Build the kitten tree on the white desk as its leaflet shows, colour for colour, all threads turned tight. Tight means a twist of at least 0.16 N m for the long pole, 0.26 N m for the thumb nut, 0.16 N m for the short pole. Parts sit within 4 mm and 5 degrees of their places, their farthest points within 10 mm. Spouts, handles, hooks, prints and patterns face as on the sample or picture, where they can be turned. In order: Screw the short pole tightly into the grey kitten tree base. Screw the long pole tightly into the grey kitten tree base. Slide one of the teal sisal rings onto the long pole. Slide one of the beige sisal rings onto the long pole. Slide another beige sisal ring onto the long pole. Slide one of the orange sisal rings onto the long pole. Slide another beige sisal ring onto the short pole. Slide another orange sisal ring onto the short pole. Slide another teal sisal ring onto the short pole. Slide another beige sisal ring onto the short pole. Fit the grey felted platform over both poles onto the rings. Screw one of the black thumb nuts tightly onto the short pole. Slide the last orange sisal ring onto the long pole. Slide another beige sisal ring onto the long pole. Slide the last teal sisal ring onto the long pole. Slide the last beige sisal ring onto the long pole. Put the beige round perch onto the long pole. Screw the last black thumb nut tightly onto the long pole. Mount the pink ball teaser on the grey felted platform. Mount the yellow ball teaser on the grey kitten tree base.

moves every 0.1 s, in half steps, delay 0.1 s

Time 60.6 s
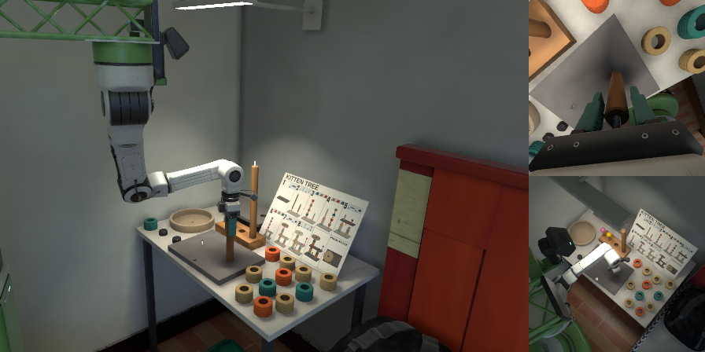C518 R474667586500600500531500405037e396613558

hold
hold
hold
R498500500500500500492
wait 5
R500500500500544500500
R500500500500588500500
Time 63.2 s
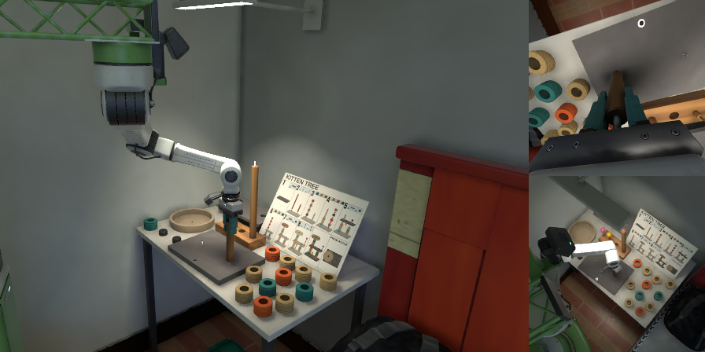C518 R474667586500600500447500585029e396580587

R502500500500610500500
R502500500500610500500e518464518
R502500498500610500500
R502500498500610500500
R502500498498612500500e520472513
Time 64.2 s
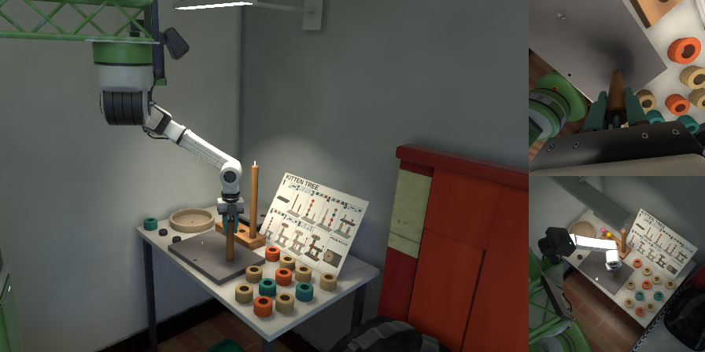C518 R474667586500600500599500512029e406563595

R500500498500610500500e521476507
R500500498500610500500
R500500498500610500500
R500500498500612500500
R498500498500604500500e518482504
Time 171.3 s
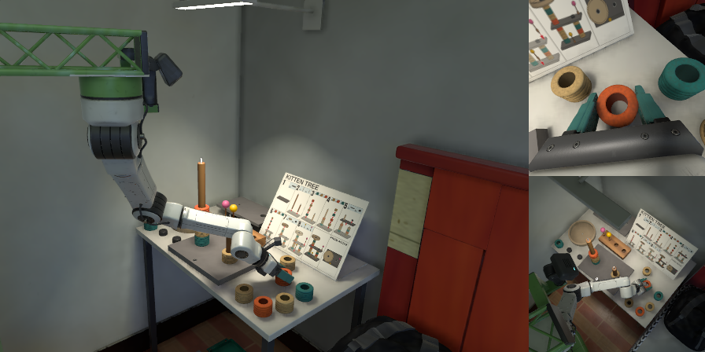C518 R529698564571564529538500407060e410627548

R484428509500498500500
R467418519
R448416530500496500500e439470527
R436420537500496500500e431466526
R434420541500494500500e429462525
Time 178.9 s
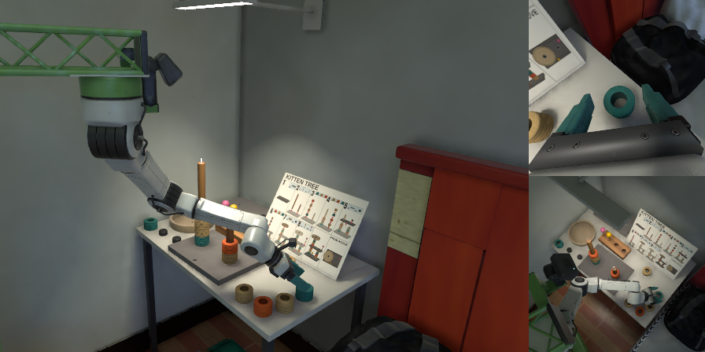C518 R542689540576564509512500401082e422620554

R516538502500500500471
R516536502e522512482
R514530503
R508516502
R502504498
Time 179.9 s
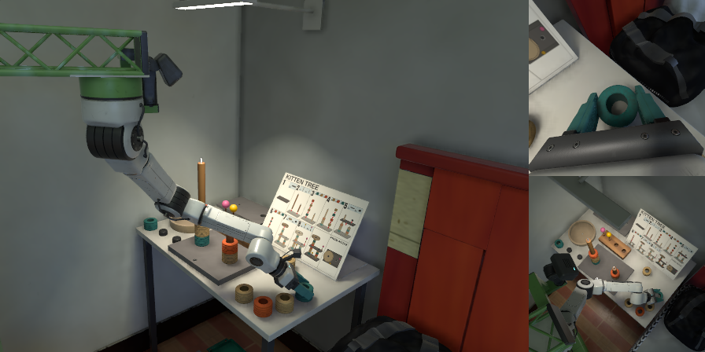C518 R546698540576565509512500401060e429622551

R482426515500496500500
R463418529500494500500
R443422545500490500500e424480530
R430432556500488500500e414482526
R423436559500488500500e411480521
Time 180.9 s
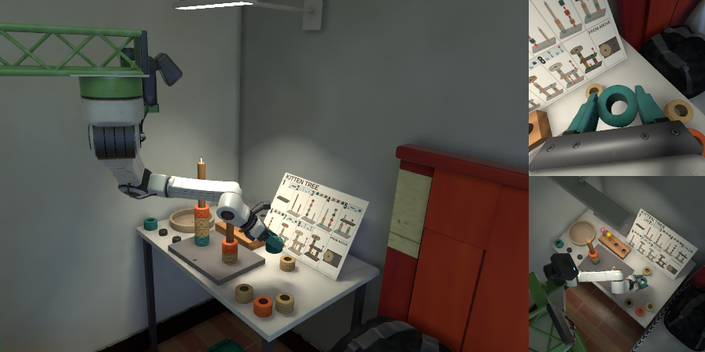C518 R517662562573564523530500404060e395610563

R423432559500486500500e423452507
R421436558500486500500e423452504
R418440556500488500500e422448499
R416442555500488500500e421446495
R412448556500486500500
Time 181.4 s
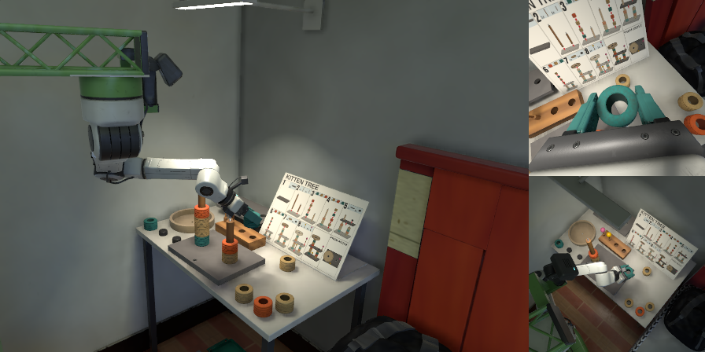C518 R496645577570564531541500409060e374598564

R413462552500486500500
R427494541500490500500
R449524528500492500500
R474540515e482520478
R491538504e497524485
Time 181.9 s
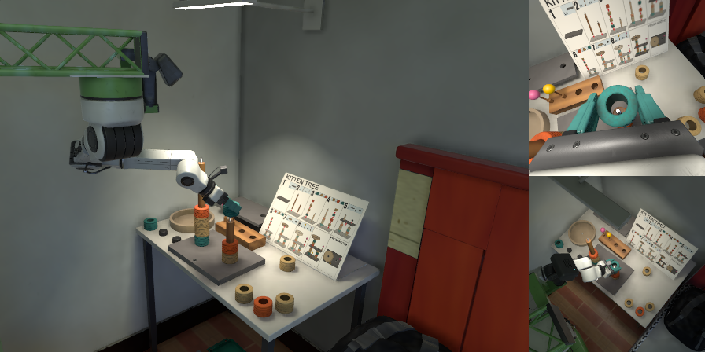C518 R478643588566564538550500413060e358588559

R498524500e501514494
Re500504498
R500500500
hold
hold
R500506500
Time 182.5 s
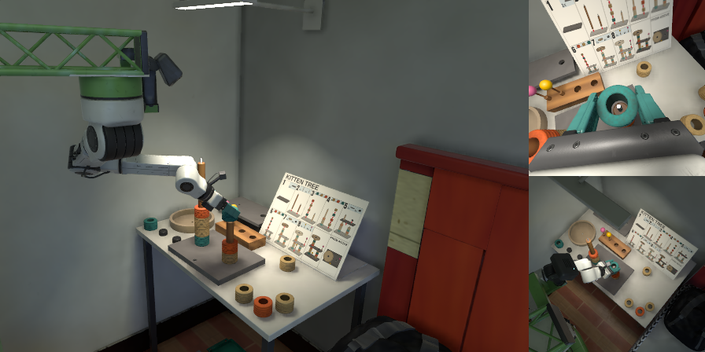C518 R477647588566564538550500413060e357591557

R502516500
R502526500
R500534498
R498552498e505530487
R498570500e509536486
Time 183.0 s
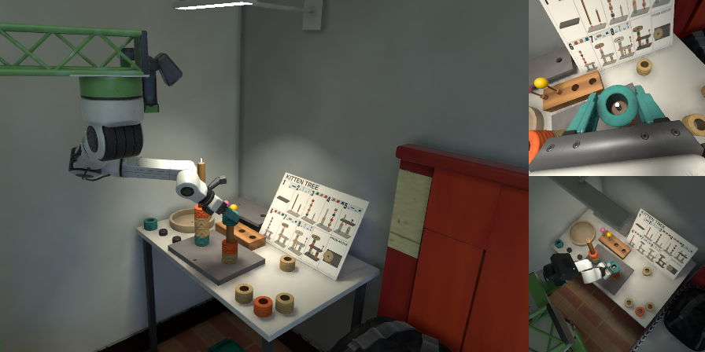C518 R477652588566564538550500413060e358594557

R500574500e515524497
R500562500e516512503
R500544500e512512501
R500528498e507512497
Re502506498
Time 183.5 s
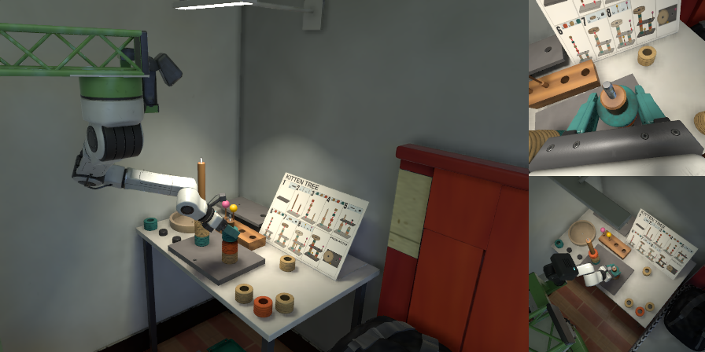C518 R477668588566564538550500413060e361600555

R500502500
hold
hold
R500500500500500500522
hold
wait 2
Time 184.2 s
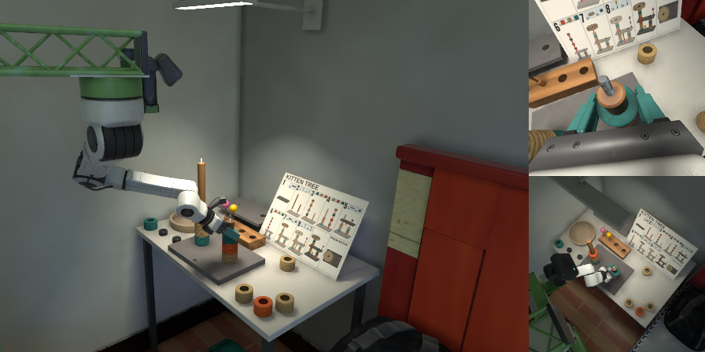C518 R477670588566564538550500413060e362600555

hold
hold
hold
hold
R482492490
R464482480
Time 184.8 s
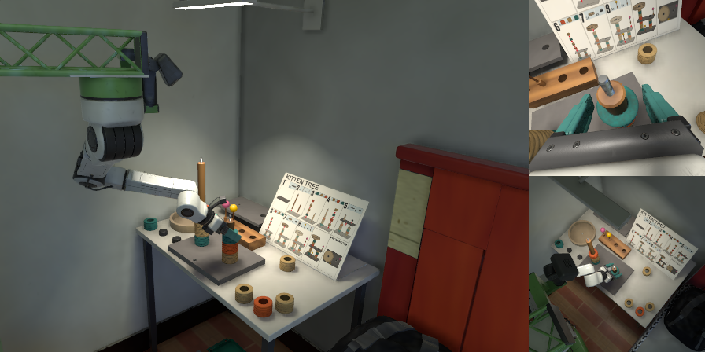C518 R477670588566564538550500413082e362600555

R454466476500498500500e451480473
R465452480500496500500e458482476
R509446504500494500500e498494502
R555448529500492500500e543510530
R586456537500490500500e573522541
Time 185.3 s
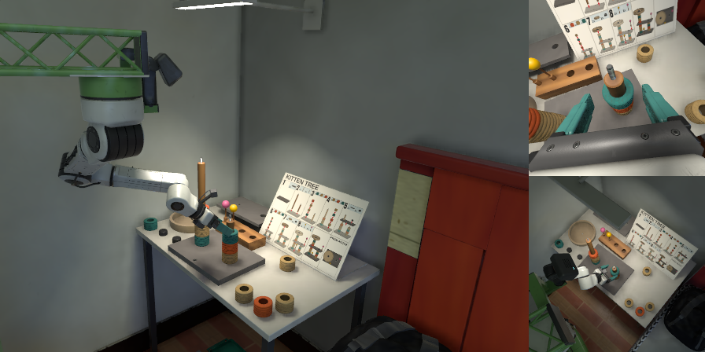C518 R471661585565564540552500415082e354597551

R593464533500488500500e585530539
R597478524500488500500e595538531
R600494512500488500500e600546522
R599516497500488500500
R595536488500488498500
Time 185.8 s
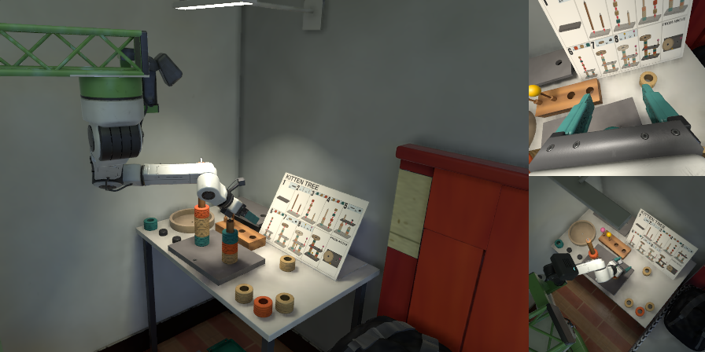C518 R495653592561565546560500420082e376605561

R585556484500490498500
R577568484502490500500
R571576485502490500500e583554467
R565580484500488500500
R559584484500488500500
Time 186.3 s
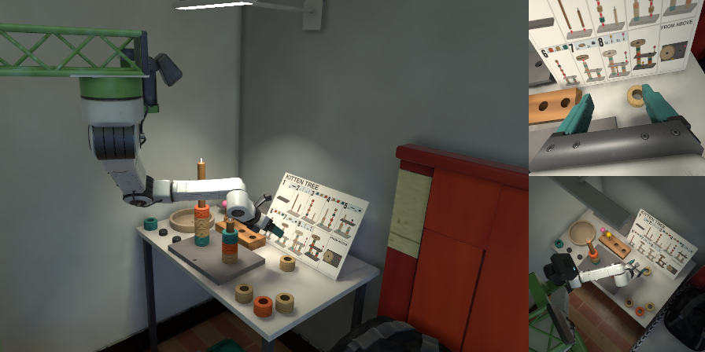C518 R517668589556565552568500426082e401618557

R552580485502490498500
R539566488502494498500
R526546493500496500500
R513524497
hold
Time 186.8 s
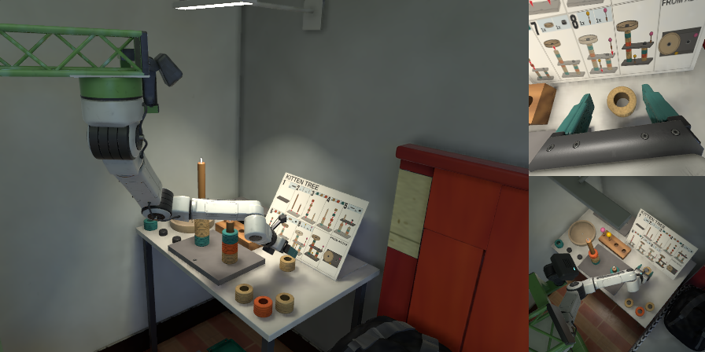C518 R529686586552564556573500432082e417625550

hold
hold
R505514505
R510528508
R512536511
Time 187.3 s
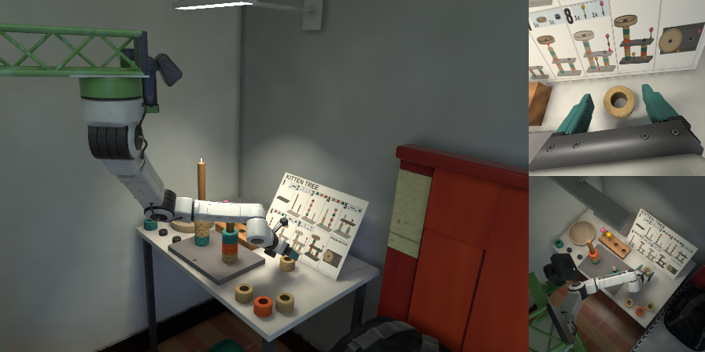C518 R530689586552565556573500432082e419626549

R512538511500500500471
R510536512
R508530508
R505516505
hold
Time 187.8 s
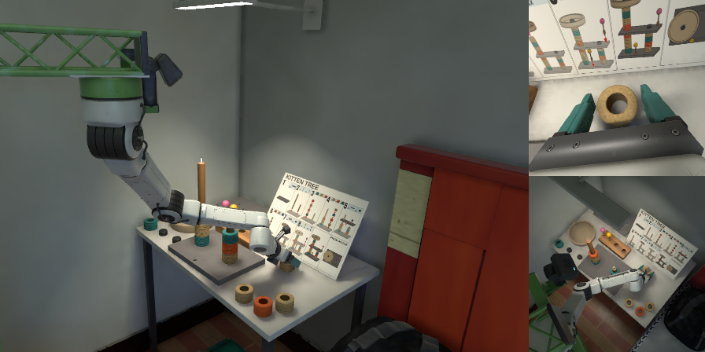C518 R533698589552565556573500432073e426625548

hold
hold
hold
R498478500500500500491
R496452499
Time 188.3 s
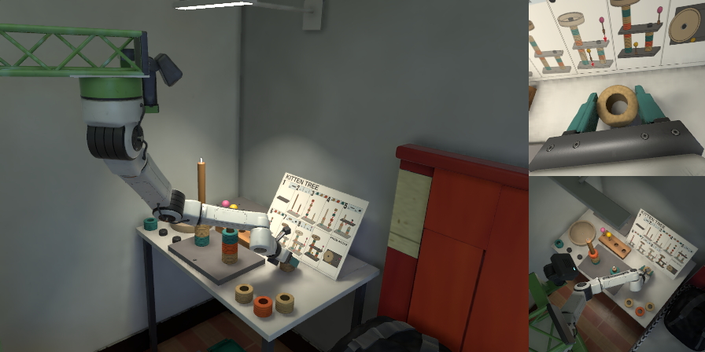C518 R533698589552565556573500432060e426625548

R484428498
R468416497500502500500e439494517
R443418498500506500500
R427428498500508500500
R418430498502508500500
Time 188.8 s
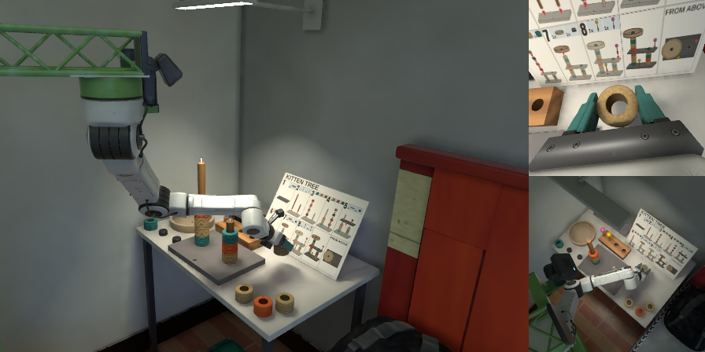C518 R524679589553564555572500430060e413624552

R420428499500508500500
R424424502500508500500
R427420504500508500500
R431416505500506500500e424452518
R435414506500506500500e427448517
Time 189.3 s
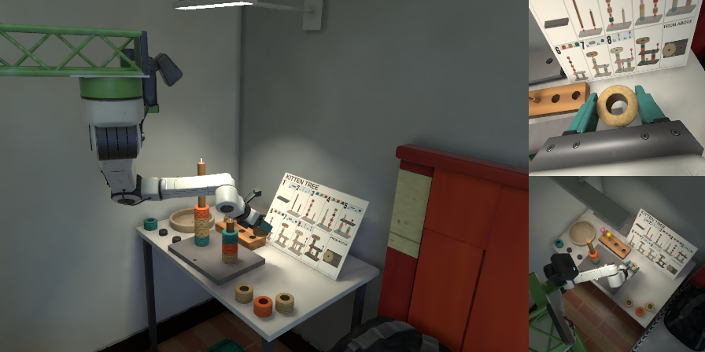C518 R504659589557564551567500425060e389615557

R433416506500508500500e427442515
R427422504500508500500e422436509
R420434501500508500500e413438497
R416454498500508500500e411444484
R433496495498506500500e430470474
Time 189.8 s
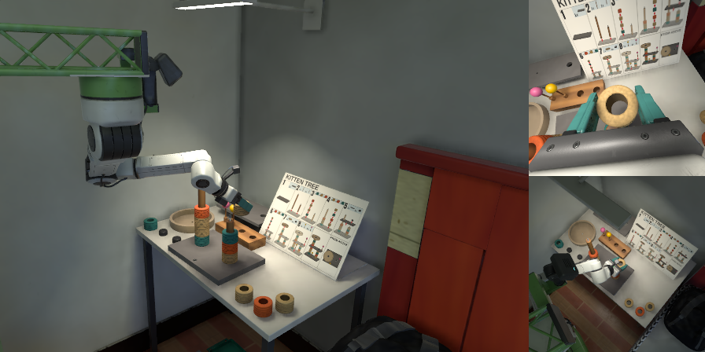C518 R485640589561564547561500421060e369600559

R458532495e459496472
R480544498500502500500e482514478
R492536500
R498520500
R500508500
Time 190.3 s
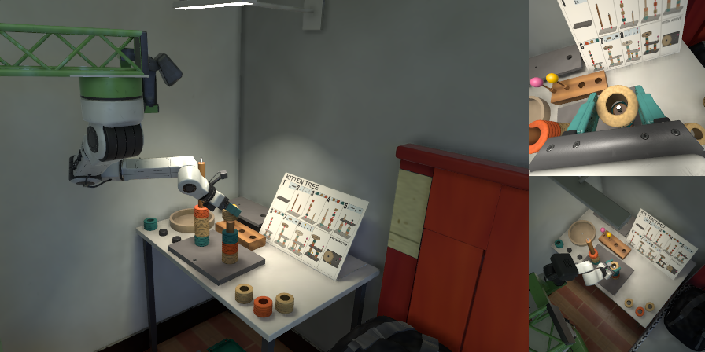C518 R477647588562564546559500420060e358599553

hold
hold
hold
R500504500
R500514500
R500522500
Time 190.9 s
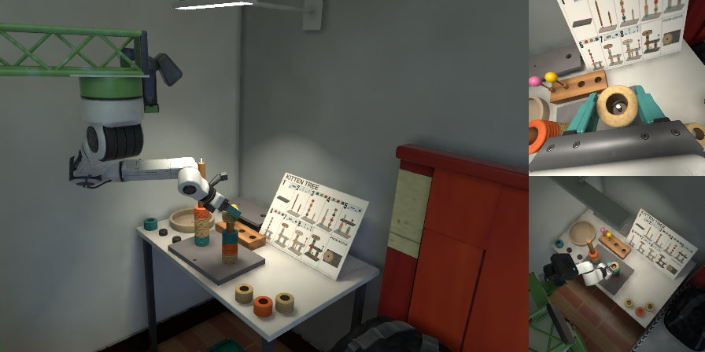C518 R477648588562564546559500420060e358599553

R500528500
R500538500
R500544500
R500536500e505522487
R498526500
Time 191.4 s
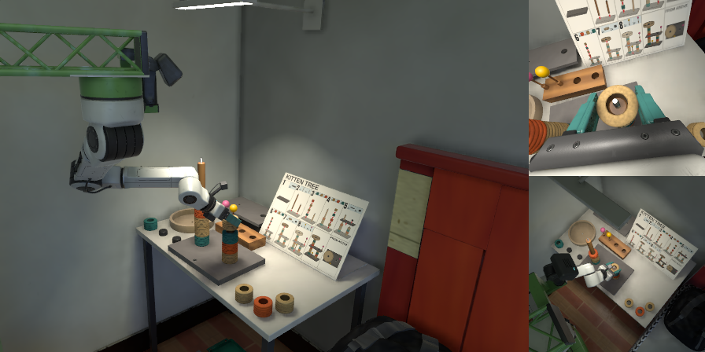C518 R477657589562564546559500420060e359603552

hold
R500504500
hold
hold
R500500498500500500522
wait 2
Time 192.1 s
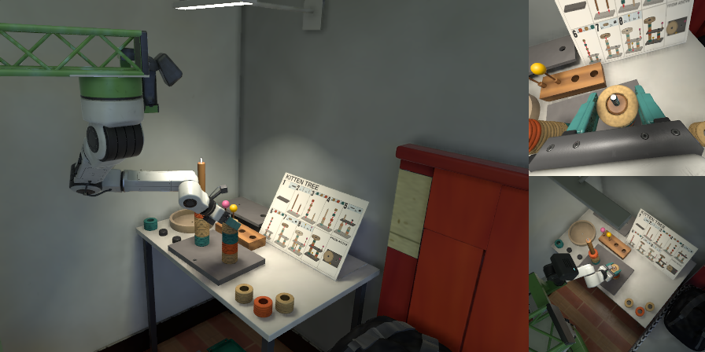C518 R477659589562564546559500420060e360605550

R500500500
hold
hold
hold
hold
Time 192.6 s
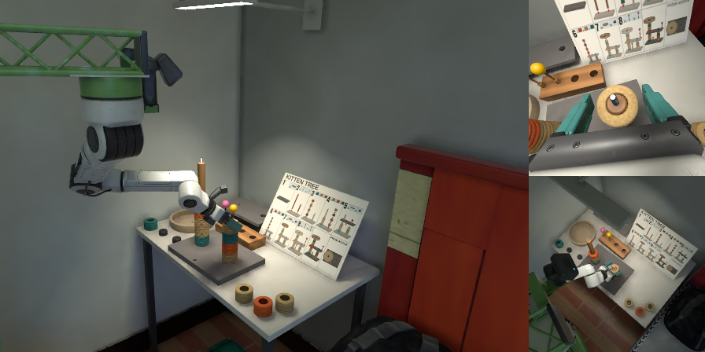C518 R477660588562564546559500420082e360605550

R484492488
R466482476500500500482
R452464467498498498500
R452446465493494492500e445478463
R479426483487490485500e464484476
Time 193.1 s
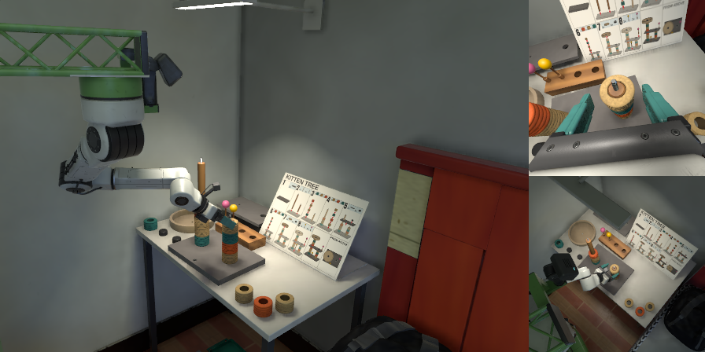C518 R470654583562564546560498420082e353602547

R512410509482486480500e495490503
R534404524480484477500e516496520
R538404525479484477500e523498526
R538406525479484477500e527498526
R535412526480486477500e529500527
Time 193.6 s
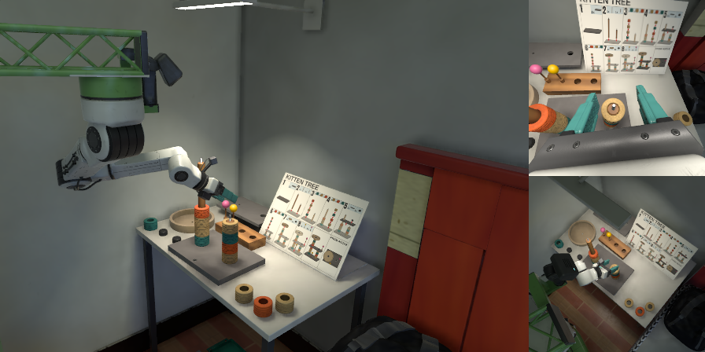C518 R474631586568559544568474431064e352599547

R528430521484488482500
R520450513488492487500
R511474507495496493500
hold
R500498500
